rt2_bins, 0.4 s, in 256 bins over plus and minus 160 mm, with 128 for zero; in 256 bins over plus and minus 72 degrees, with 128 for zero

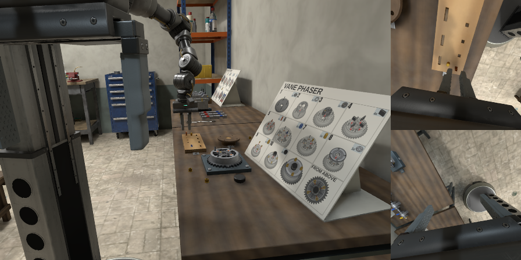R 349 -451 296, 0 0 -100, -100 -9 0, 110. L 237 437 54, 0 0 -100, -96 -29 0, 19. Base. Camera 493 -627 352, -19 94 -27, 98 19 -3

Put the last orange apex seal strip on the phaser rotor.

0 128 128 128 128 128 128 0 128 128 118 128 128 128 211 128 128 128
